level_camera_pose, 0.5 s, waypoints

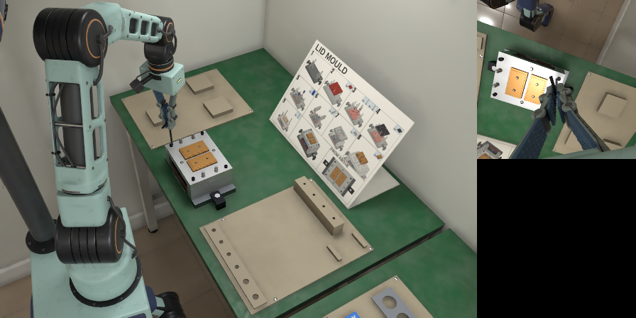R -180 881 961, 1 100 -1, -90 1 44, 4. Base. Camera 1059, 1 73 68, 100 -1 0
R455720490501600499410501544004 B500500500

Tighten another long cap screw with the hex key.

R455720492501600499423500436000
